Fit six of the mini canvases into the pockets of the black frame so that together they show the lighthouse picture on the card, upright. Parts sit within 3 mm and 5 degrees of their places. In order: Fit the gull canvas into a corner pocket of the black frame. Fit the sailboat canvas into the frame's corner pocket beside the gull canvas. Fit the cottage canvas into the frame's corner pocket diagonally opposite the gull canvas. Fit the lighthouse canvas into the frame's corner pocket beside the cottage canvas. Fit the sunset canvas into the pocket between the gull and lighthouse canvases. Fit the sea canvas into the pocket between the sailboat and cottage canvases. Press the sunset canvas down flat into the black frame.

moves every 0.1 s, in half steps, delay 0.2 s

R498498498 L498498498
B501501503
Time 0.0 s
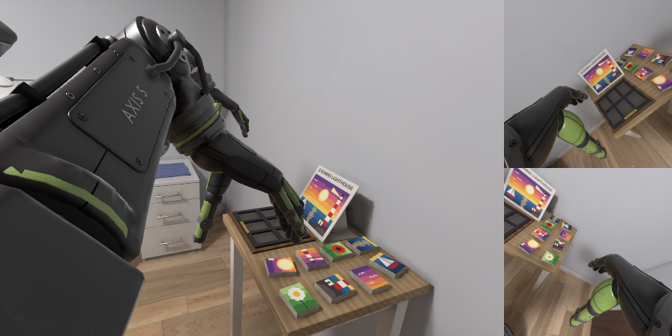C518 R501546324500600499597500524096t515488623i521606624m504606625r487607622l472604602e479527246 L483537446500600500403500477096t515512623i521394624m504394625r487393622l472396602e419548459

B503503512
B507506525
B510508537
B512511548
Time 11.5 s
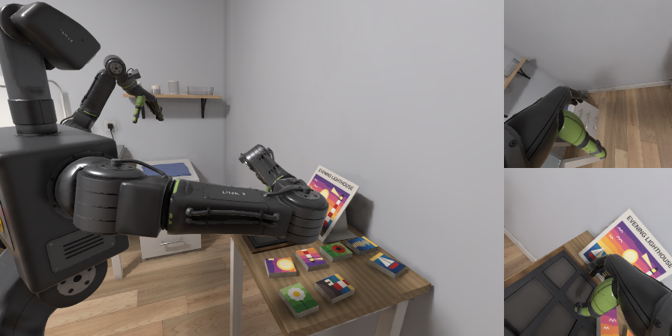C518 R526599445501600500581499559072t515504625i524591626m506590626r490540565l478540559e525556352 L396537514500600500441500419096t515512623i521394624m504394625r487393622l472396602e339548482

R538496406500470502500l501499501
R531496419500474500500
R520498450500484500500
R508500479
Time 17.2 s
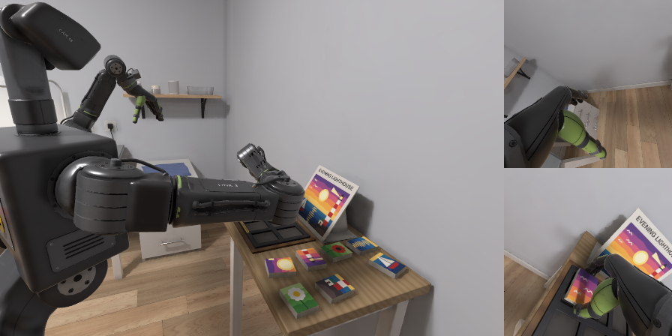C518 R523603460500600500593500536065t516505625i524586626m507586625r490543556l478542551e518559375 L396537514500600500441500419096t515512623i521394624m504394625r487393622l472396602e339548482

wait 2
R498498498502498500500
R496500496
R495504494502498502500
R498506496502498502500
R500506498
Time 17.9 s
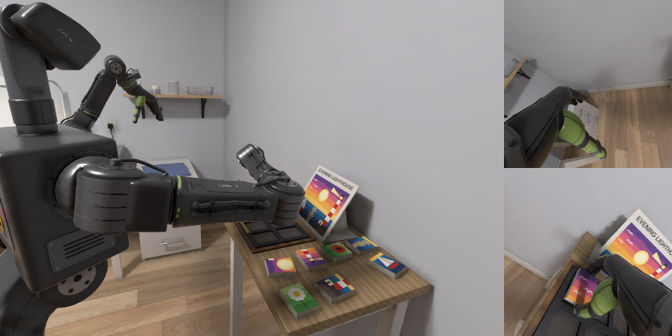C518 R522603460500600501593500537065t516505625i524586626m507586625r490543556l478542551e518559374 L396537514500600500441500419096t515512623i521394624m504394625r487393622l472396602e339548482

R500506498
R500506498
R500504498
R498504498
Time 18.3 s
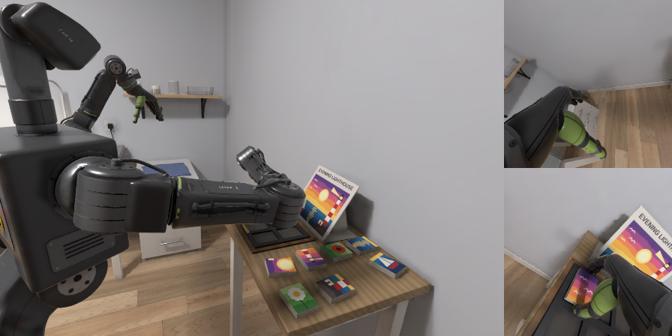C518 R522605460499600501593500537065t516505625i524586626m507586625r490543556l478542551e518560374 L396537514500600500441500419096t515512623i521394624m504394625r487393622l472396602e339548482

hold
R500502498
hold
hold
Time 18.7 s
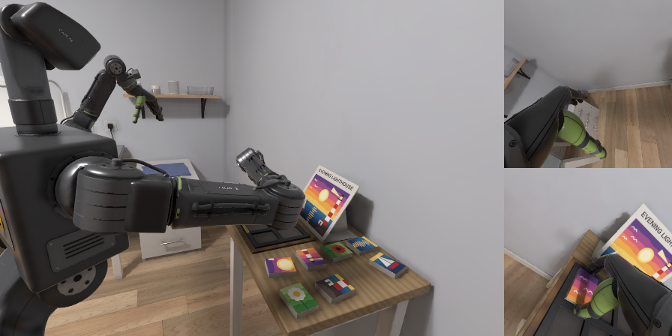C518 R522606460499600501593500537065t516505625i524586626m507586625r490543556l478542551e518561374 L396537514500600500441500419096t515512623i521394624m504394625r487393622l472396602e339548482

R500498498t500509500i500496500m500496500
R500496498t500503500i500499500m500498500
R500488498t500499500i500501500m500501500
R500478496t500497500i500503500m500503500
R501468490t500496500i500504500m500504500
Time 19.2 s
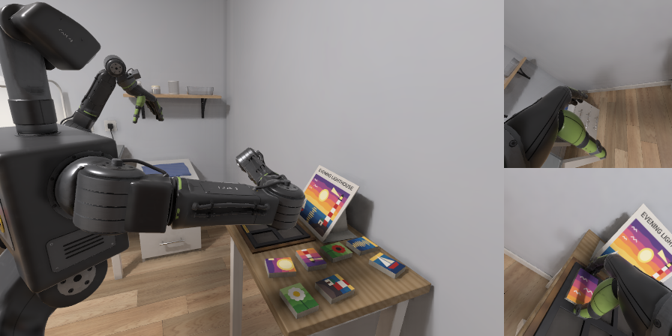C518 R522605460499600501593500537067t516504625i524587626m507586625r490543556l478542551e518560374 L396537514500600500441500419096t515512623i521394624m504394625r487393622l472396602e339548482

R500464482t500499500i500501500m500501500
R500472460500498500500i500503500m500503500r500500503l500499503
R502486436500496500500i500502500r500499504
R506494413500494500500t499500500r500498507l501498506e527494419
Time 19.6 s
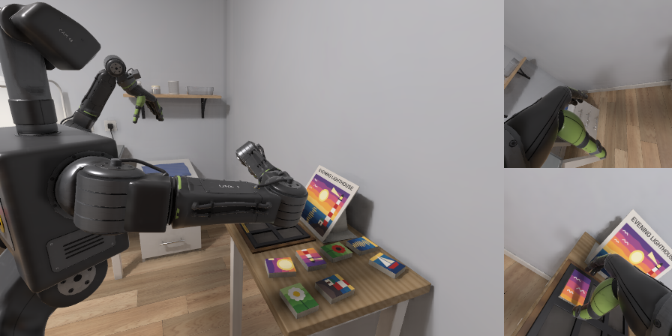C518 R522599456500600502593500538073t516502625i524590626m507589625r490543556l478541551e520558370 L396537514500600500441500419096t515512623i521394624m504394625r487393622l472396602e339548482

R511496403500494500500t499500500e525492405
R515498402500494502500r499501503l500500503e519492400
R518498406498494502500r500500502l500500502
R524498409498494500500r500500502l500500502
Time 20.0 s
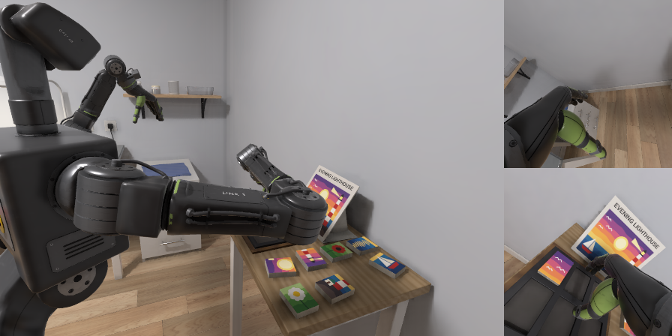C518 R525598436500600502591500542074t515502625i524591626m507591625r490541563l479540557e526557350 L396537514500600500441500419096t515512623i521394624m504394625r487393622l472396602e339548482

R529498417500494500500
R535498422500494500500r500499501
R538498428498494500500r500499501
R544498434500494500500
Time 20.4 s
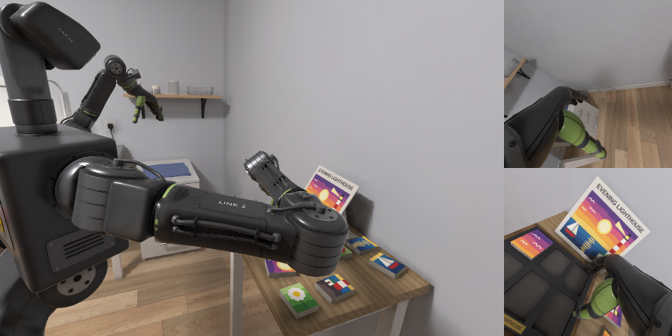C518 R531598418500600502589500546075t515502625i524591626m507591625r490541565l478539559e525554329 L396537514500600500441500419096t515512623i521394624m504394625r487393622l472396602e339548482

R548498437500494500500
R555498443500496500500
R559498446500496500500
R562498454500494500500
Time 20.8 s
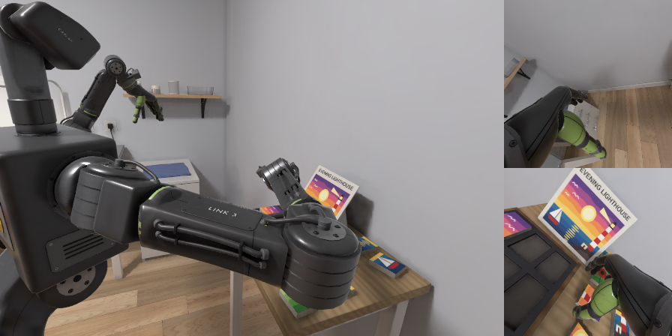C518 R542598404499600501587500550075t515502625i524591626m507591625r490540566l478540559e522550313 L396537514500600500441500419096t515512623i521394624m504394625r487393622l472396602e339548482

R569496460500494500500
R575498465500494498500
R579500469500494498500
R584502474500494500500
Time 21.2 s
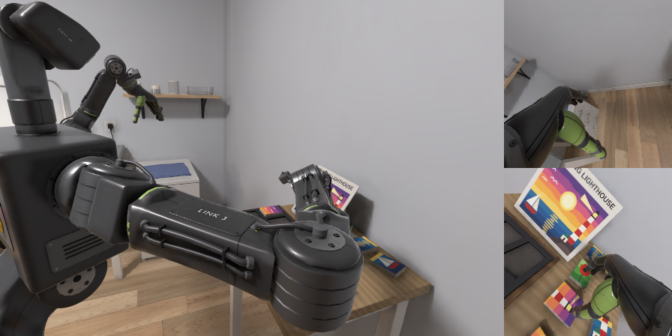C518 R558598396499600501584500554075t515502625i524591626m507591625r490540566l478540559e519548306 L397537513500600500441500419096t515512623i521394624m504394625r487393622l472396602e339548482

R588502478500496500500
R589504486500496498500
R585506490500494498500
R574506495e513504533
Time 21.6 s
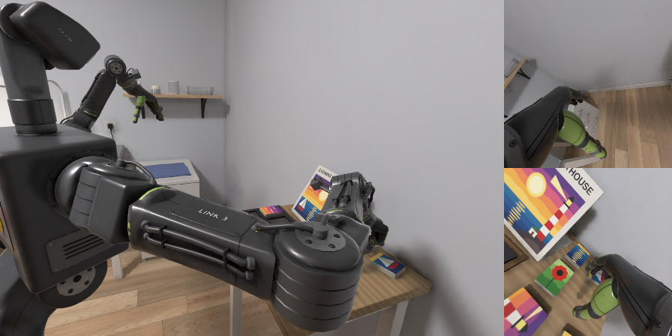C518 R577600391499600501582501557075t515502625i524591626m507591625r490540566l478540559e520549309 L397537513500600500441500419096t515512623i521394624m504394625r487393622l472396602e339548482

R556504497500498498500
R532500499500498496500
R514500501
R504498500
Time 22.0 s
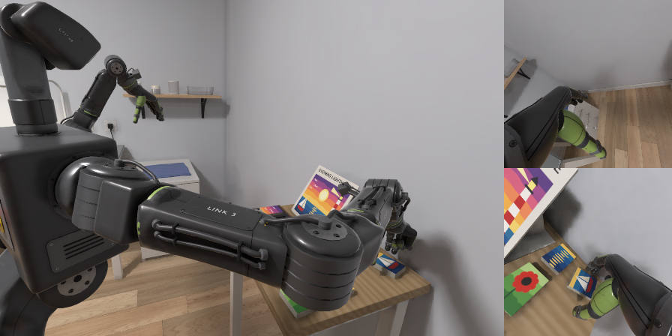C518 R590602390499600500580500559075t515502625i524591626m507591625r490540566l478540559e522550315 L397537514499600500441500419096t515512623i521394624m504394625r487393622l472396602e339548482

hold
R498498500
hold
hold
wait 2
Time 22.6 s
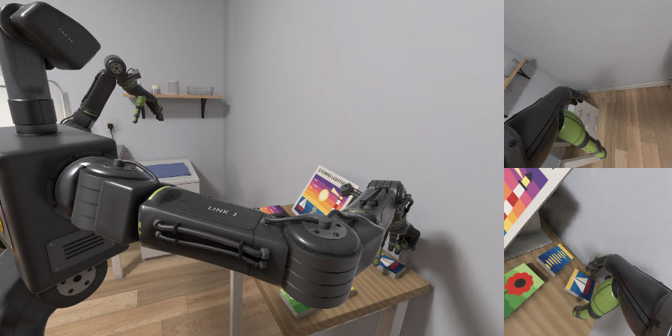C518 R591602391500600500580500559075t515502625i524591626m507591625r490540566l478540559e523551316 L397537513500600500441500419096t515512623i521394624m504394625r487393622l472396602e339548482

hold
R496496500
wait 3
R500498502
R502502504
R502508504
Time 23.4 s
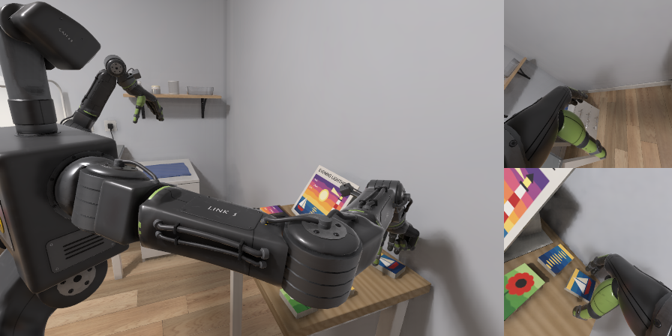C518 R591602391500600500581500559075t515502625i524591626m507591625r490540566l478540559e523551316 L397537513500600500441500419096t515512623i521394624m504394625r487393622l472396602e339548482

R502512504
R502516502
R500518500500500500500
R498516500
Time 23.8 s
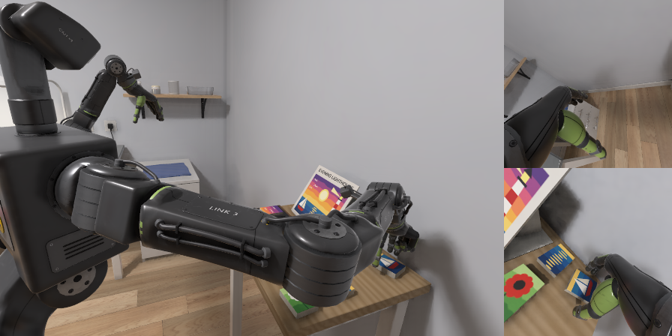C518 R592604392500600500580500559075t515502625i524591626m507591625r490540566l478540559e523552318 L397537513500600500441500419096t515512623i521394624m504394625r487393622l472396602e339548482

R498510500t500505500i500495500m500494500
R498506500t500511500i500489500m500488500
R498502498t500511500i500489500m500488500
Rt500511500i500489500m500489500
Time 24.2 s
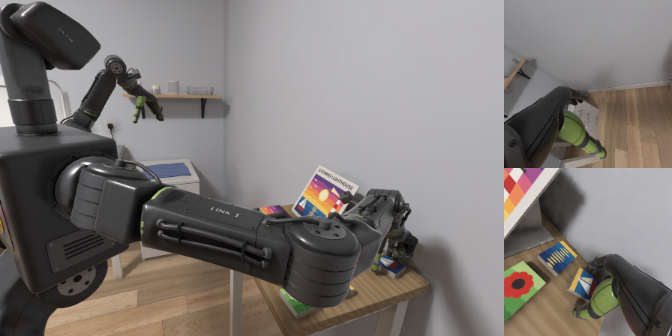C518 R592608392500600500580500559069t515504625i524589626m507588625r490540566l478540559e523553318 L397537513499600500441500419096t515512623i521394624m504394625r487393622l472396602e339548482

Rt500509500i500495500m500495500
Rt500499500i500499500m499500500
Rt500504499i499499499m500499499
Rt501508499i499496499m500496499r500500497l501500498
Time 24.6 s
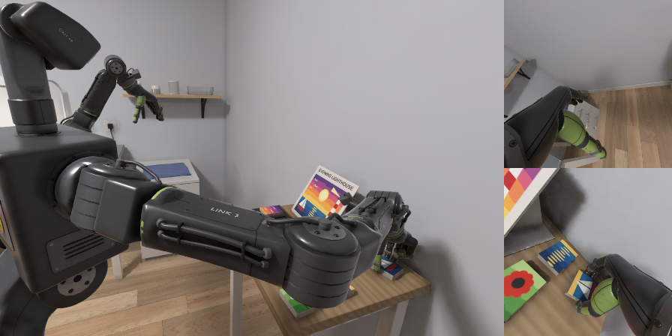C518 R592608392500600500580500559052t515512625i524579626m506579625r490540566l478540559e523553318 L397537513500600500441500419096t515512623i521394624m504394625r487393622l472396602e339548482

Rt501512499i499495499m500495499
Rt501510499r500500497l501500497
Rt500512499i500493500m500493499r500500497
R498494500r500500497l500500498
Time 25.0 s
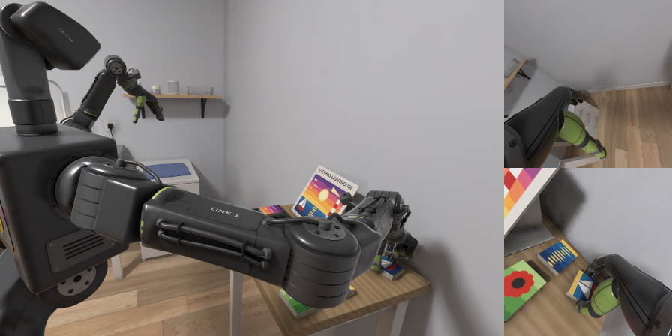C518 R592608392500600500580500559051t515513624i523579625m506579625r490540563l479540557e523553318 L397537513499600500441500419096t515512623i521394624m504394625r487393622l472396602e339548482

R498484500r500500497l500500498
R498470500r500500497l500501498
R492456499500502500500
R484452499500506500500r500501498l500501498
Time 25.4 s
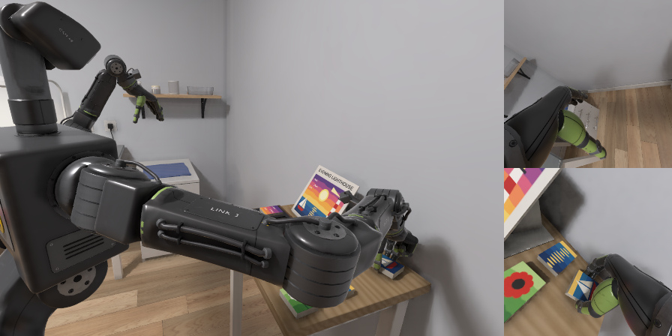C518 R592605392500600500581500559050t515513624i524578626m507578625r490540560l479540554e523552318 L397537513499600500441500419096t515512623i521394624m504394625r487393622l472396602e339548482

R464464503500516500500
R442478505500526500500
R425490511500536500500t501512499r499501499l500501498
R411496516500544502500
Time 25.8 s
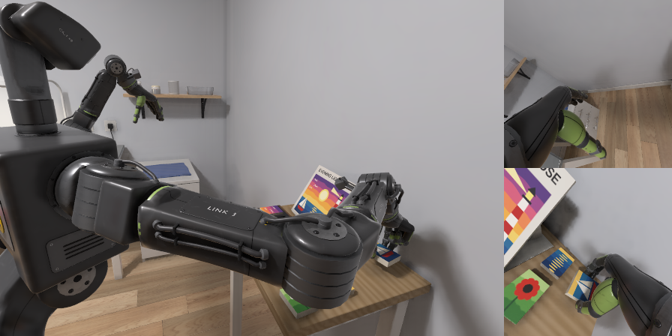C518 R584598393500600500587500550050t515513624i524578626m507578625r491541558l479541552e522550314 L397537513499600500441500419096t515512623i521394624m504394625r487393622l472396602e339548482

R408500523500546502500
R408500526498546500500r500501499
R409500532498548500500
R413498536500548502500e518510565
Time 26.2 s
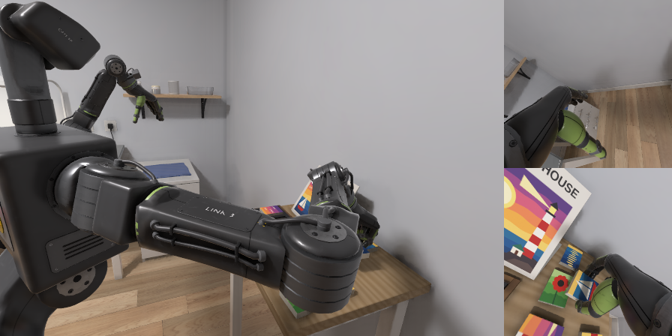C518 R565598397501600501598499517050t515513624i524578626m507578625r490542557l478542551e523551316 L397537513499600500441500419096t515512623i521394624m504394625r487393622l472396602e339548482

R415498540500546502500e517510581
R418498544498546502500e515516593
R424500547498544502500e509518600
R432500548498540502500e505506594
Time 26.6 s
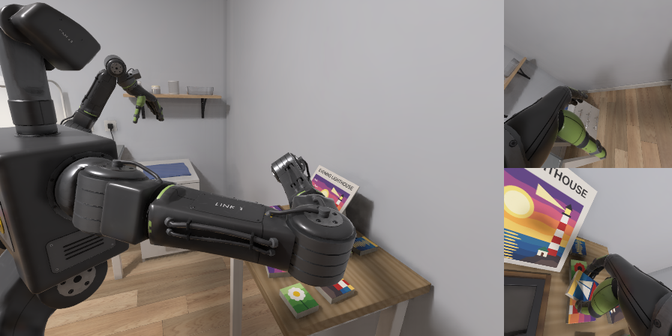C518 R547597405501600501598499482050t515513624i524578626m507578625r490542556l478542551e526554332 L397537514499600500441500419096t515512623i521394624m504394625r487393622l472396602e339548483

R430502553498540504500e501462602
R427500559498544502500e496430611
R427496563498546500500e481430618 Le502504500
R428498569500548500500e467444622
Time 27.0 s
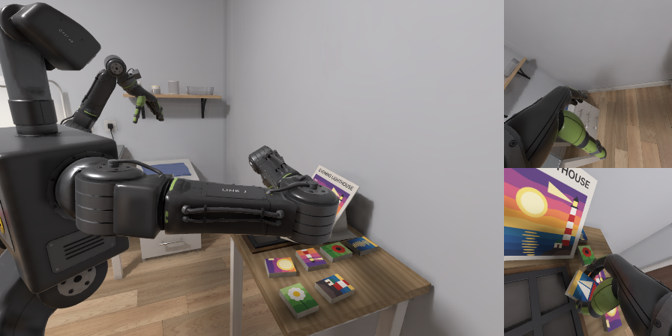C518 R531598417500600500588500452050t515512624i524578626m507578625r490542556l478542551e526547354 L397537514500600500441500419096t515512623i521394624m504394625r487393622l472396602e339549483

R433502576500548500500e455464621
R435506580500546502500e444482618
R435508582500546502500e434486610 Le496496498
R439512582500544500500e422488610
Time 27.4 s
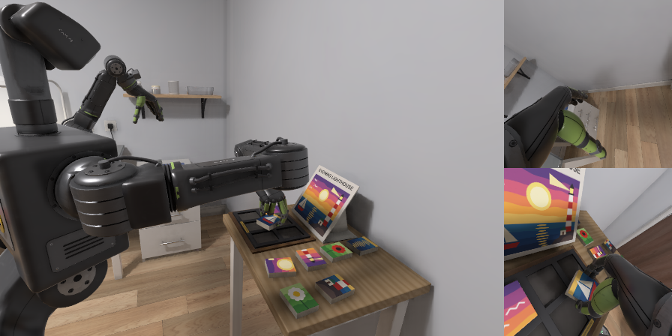C518 R516599434501600500565499424050t515513624i524578626m507578625r490542556l478542551e516538380 L396537514500600500441500419096t515512623i521394624m504394625r487393622l472396602e340549483

R451512575500538500500e418488594
R461510562502530500500e428498571
R476508540502520500500e448508547
R488506521502510500500e470510525
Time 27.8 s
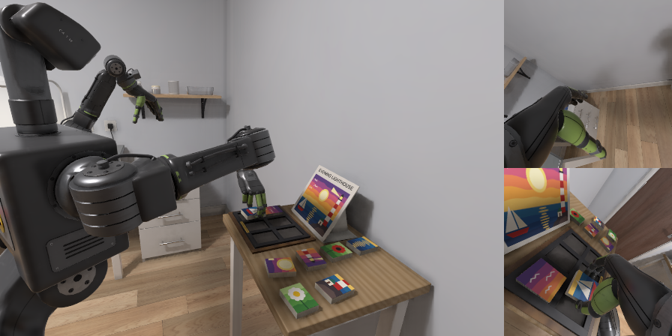C518 R504601450501600499540499408050t515512624i524578626m507578625r490542556l478542551e500536401 L396537514500600500441500419096t515512623i521394624m504394625r487393622l472396602e339548482

R497502506502504500500e487508513
R500498500e496506504
hold
hold
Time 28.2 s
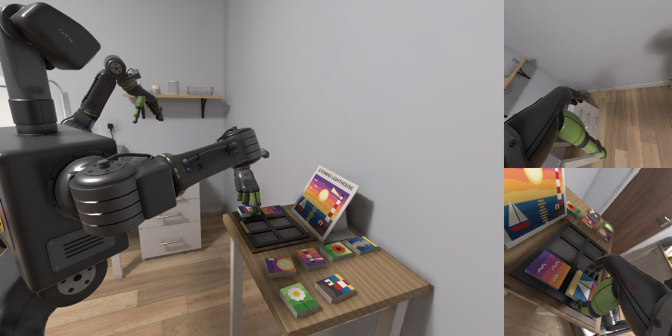C518 R502602454501600500536499407050t515512624i524578626m507578625r490542556l478542551e496538404 L396537514500600500441500419096t515512623i521394624m504394625r487393622l472396602e339548483

hold
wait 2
R504498496
hold
R502498496
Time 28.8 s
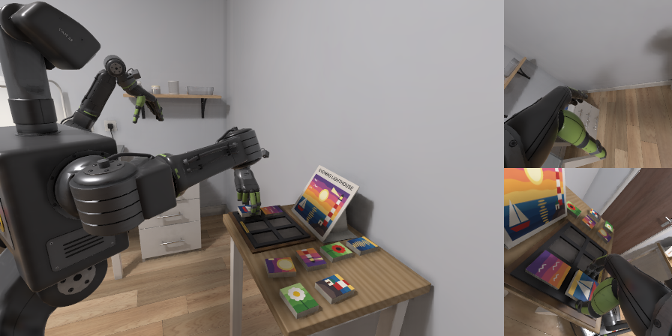C518 R503602453501600500536499407050t515513624i524578626m507578625r490542556l478542551e496538404 L396537514500600500441500419096t515512623i521394624m504394625r487393622l472396602e339548482

hold
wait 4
R499502494500498500500
R499506492500494500500
R501506494
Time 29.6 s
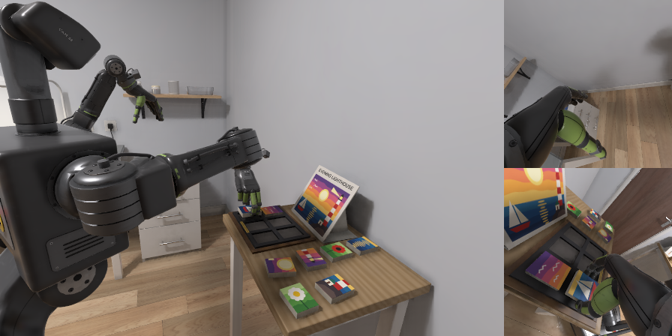C518 R503603453501600500536499407050t515512624i524578626m507578625r490542556l478542551e496538403 L396537514500600500441500419096t515512623i521394624m504394625r487393622l472396602e339548482

R502506496
R500508496
R500506496
R500504498
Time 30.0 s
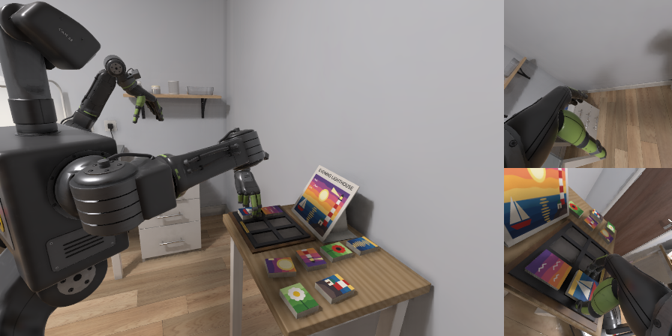C518 R503605453501600500538499408050t515513624i524578626m507578625r490542556l478542551e497539403 L396537514500600500441500419096t515512623i521394624m504394625r487393622l472396602e339548482

R500502498
hold
hold
hold
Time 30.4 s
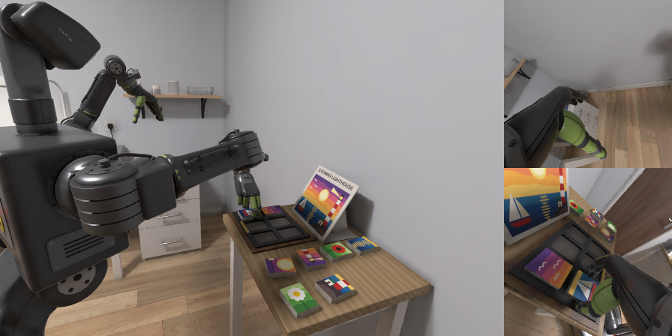C518 R503606453501600500538499408050t515512624i524578626m507578625r490542556l478542551e497539403 L396537514500600500441500419096t515512623i521394624m504394625r487393622l472396602e339548482

Rt501506500i500497500m500497500
R502496496t501500500i500499500m500499500
R502488496t500498500i500502500m500502500
R502478496t500496500i500504500m500504500
R503470494500496500500t499496500i500507500m500507500r500499502l500499501
R507468485500492500500t500499500i500503500m500503500r500498503e509472489
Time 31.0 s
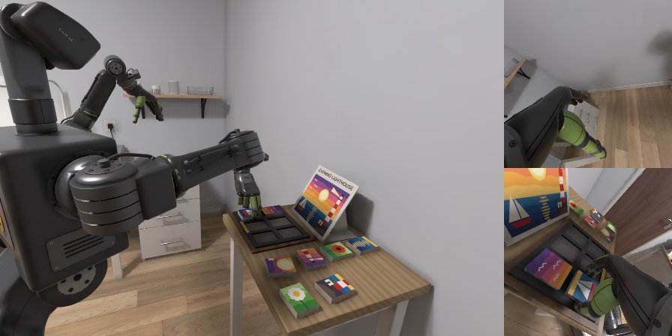C518 R503604452501600500538499408054t516510625i524579626m507579625r490542556l478542551e497538403 L396537514500600500441500419096t515512623i521394624m504394625r487393622l472396602e339548482

R517476466500482500500t500490500i500512500m500512500r500499506l501498505e527464469
R529486445500470502500t500492500r500499504l500499503e542452450
R541492426500460502500l501499506e552444429
R548496411500452502500r500500502e558452410
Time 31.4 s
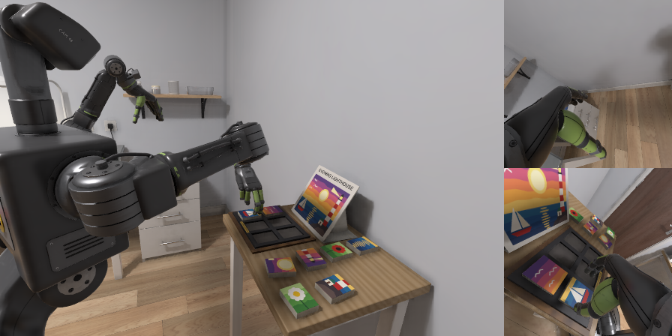C518 R506599448501600500548499412071t515503625i524590626m507589626r490541561l478540554e503530396 L396537514500600500441500419096t515512623i521394624m504394625r487393622l472396602e339548483

R552498405500448500500r500500502l501499504e559466398
R552500407500448500500r500500502l500500502e556486392
R550498407500448502500r500500502
R550500409500448502500r500500502
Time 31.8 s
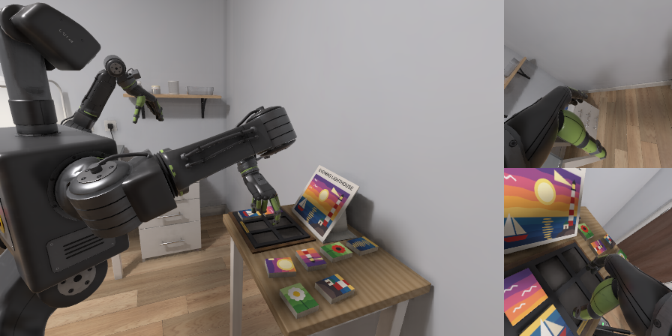C518 R517598429501600500576499435079t515500625i524594626m507594625r490540564l479539559e517522373 L396537514500600500441500419096t515512623i521394624m504394625r487393622l472396602e339548483

R550500409500448500500
R550500409500450500500e525532351
R550498409502448500500e513564332
R550498409502448500500e492576328
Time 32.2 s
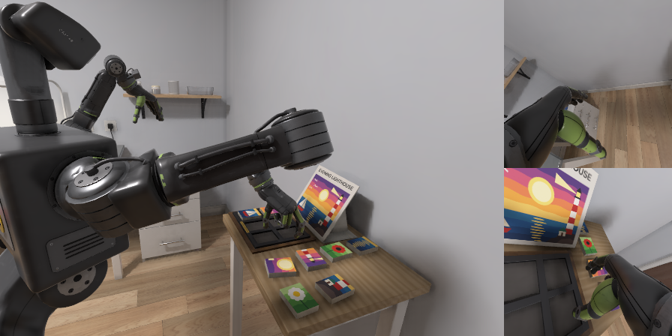C518 R529598409500600500595500470079t515500625i524594626m507594625r490540566l479539559e524525342 L396537514500600500441500419096t515512623i521394624m504394625r487393622l472396602e339549482

R552500407500448498500e468578330
R552502409500448498500
R550508411500450500500
R547508419502454500500
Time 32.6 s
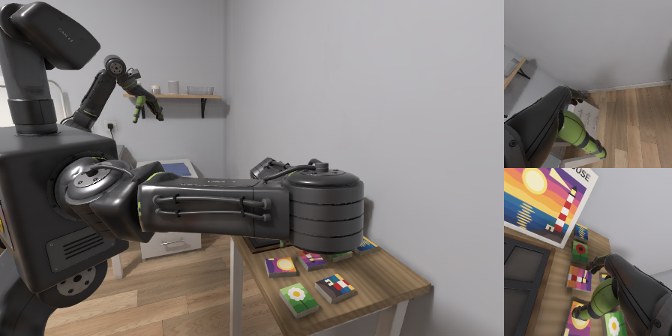C518 R541599389500600500600500510079t515500625i524594626m507594625r490540566l479539559e518541305 L397536513500600500441500419096t515512623i521394624m504394625r487393622l472396602e339548482

R538510432502462498500
R527508449500470498500
R517506470500482498500
R507502485500492500500
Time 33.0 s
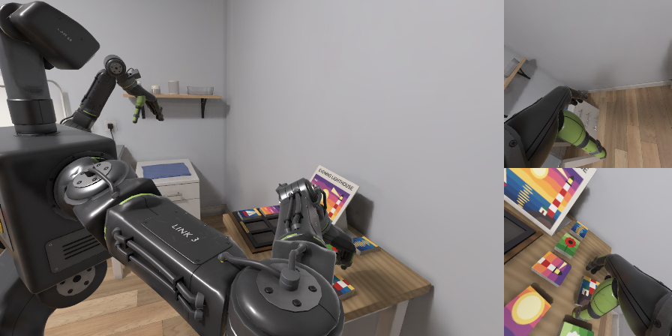C518 R550601373500600501591500540079t515500625i524594626m507594625r490540566l479539559e505552287 L396536513500600500441500419096t515512623i521394624m504394625r487393622l472396602e339548482

hold
hold
R500498500
hold
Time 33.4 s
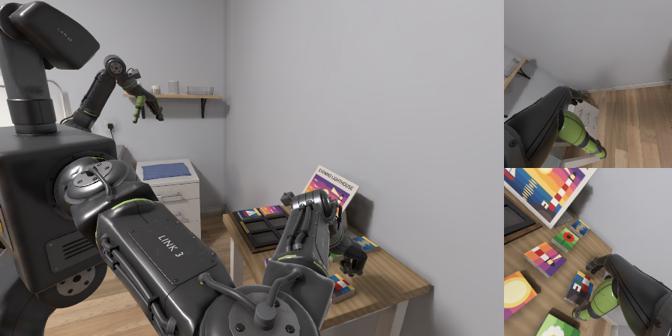C518 R552602370499600500589500546079t515500625i524594626m507594625r490540566l479539559e503553285 L396537513500600500441500419096t515512623i521394624m504394625r487393622l472396602e339548482

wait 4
R496498502
hold
hold
hold
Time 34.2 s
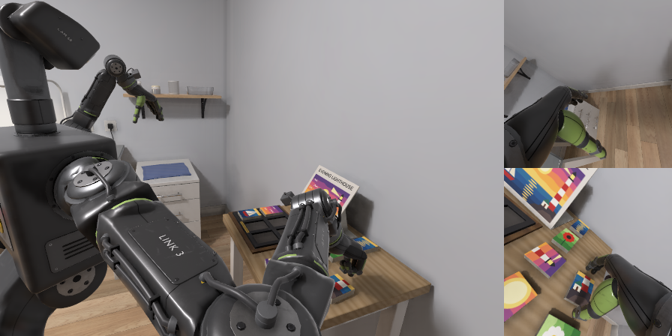C518 R552602370499600500589500546079t515500625i524594626m507594625r490540566l479539559e504552285 L396537513500600500441500419096t515512623i521394624m504394625r487393622l472396602e339548482

R502500500500500498500
R504504500
R504508498498500498500
R504510498
R502514498e500506502
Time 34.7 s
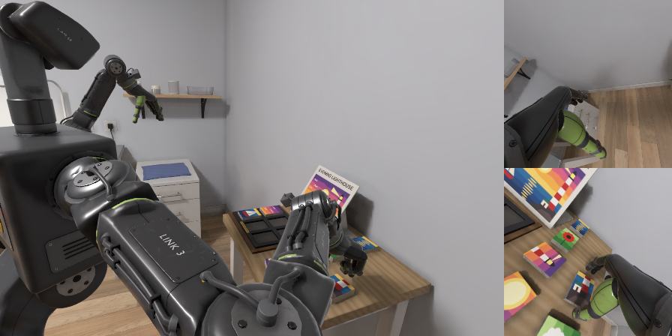C518 R553603370501600500589500546079t515500625i524594626m507594625r490540566l479539559e504552286 L396537513500600500441500419096t515512623i521394624m504394625r487393622l472396602e339548482

R500518498
R500514500
R500512500t500505500i500496500m500494500
R498506500t500511500i500490500m500488500
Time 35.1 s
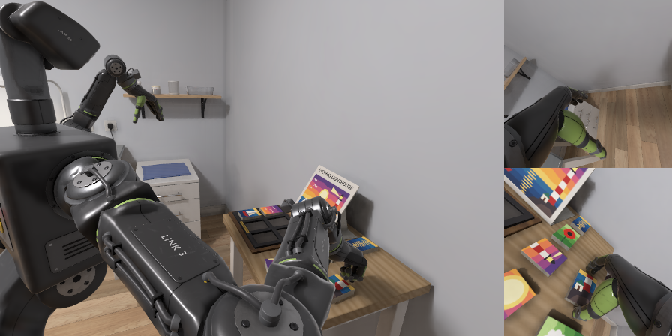C518 R553606370501600499589500546079t515500625i524594626m507594625r490540566l479539559e504553286 L396537513500600500441500419096t515512623i521394624m504394625r487393622l472396602e339548482

R498502500t500511500i500490500
Rt500504500i500492500m500495500
Ri499502500m499499500
Rt500508500i499501500m499497499r500500498l500500498
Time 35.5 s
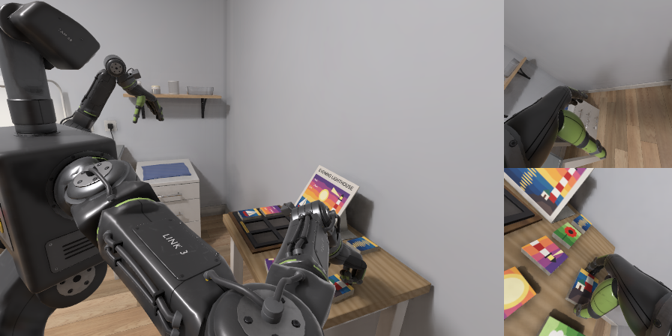C518 R553608370501600499589499546066t515505624i524586626m507586626r490540566l479539559e504553286 L396537513500600500441500419096t515512623i521394624m504394625r487393622l472396602e339548482

Rt500513500i499499500m500495499r500500497l501500497
Rt500512500i500497500
Rt500512500i500495500m500492499r500500497l501501497
Rr500500497
